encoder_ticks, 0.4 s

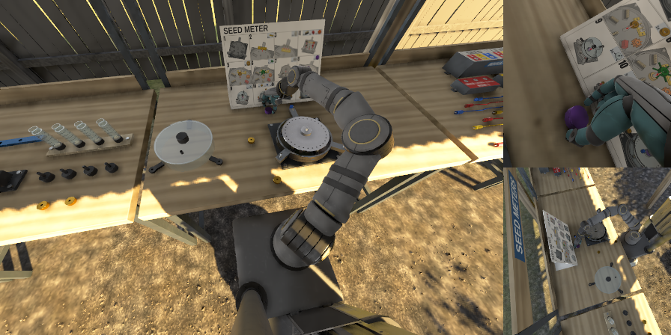R joints 54 52 69 78 -33 44 -24, 609 -39 22, 3 1 -100, 86 51 3, 29, tips 13 10 105, 13 68 105, 5 36 62. Torso joints 412. Base. Head -10 58. Camera 8 146 520, 52 -9 -85, -17 -98 0
2660,2642,2828,2939,1667,2553,1775,29,13,10,105,13,68,105,5,36,62,412,0,0,2048,1934,2709

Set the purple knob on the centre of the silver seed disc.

2660,2647,2822,2947,1664,2541,1774,27,13,12,105,13,67,105,5,36,62,412,0,0,2048,1935,2709
